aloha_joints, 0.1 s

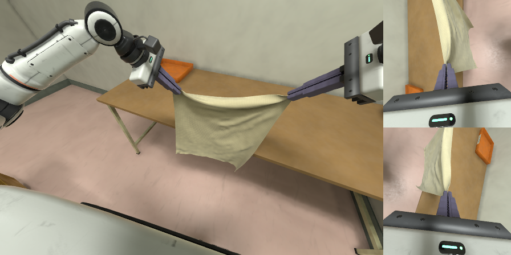R joints 103 58 -80 107 95 -72 -44, 539 -189 1127, 46 37 -80, 87 -1 50, 2. L joints 80 56 -60 110 84 -76 -44, 541 183 1083, 46 -38 -80, -87 0 -50, 3. Torso joints 376. Base. Head 15 48. Camera 146 19 1344, 65 17 -74, 26 -97 0
[1.397, 0.978, -1.052, 1.912, 1.463, -1.333, -0.770, 0.02, 1.789, 1.016, -1.405, 1.866, 1.656, -1.250, -0.772, 0.02, 0.376, 0.000, 0.000, 0.000, 0.262, 0.836]

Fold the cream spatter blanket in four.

[1.395, 0.980, -1.052, 1.911, 1.463, -1.330, -0.773, 0.00, 1.792, 1.010, -1.407, 1.867, 1.649, -1.254, -0.768, 0.03, 0.376, -0.017, 0.001, -0.072, 0.260, 0.836]
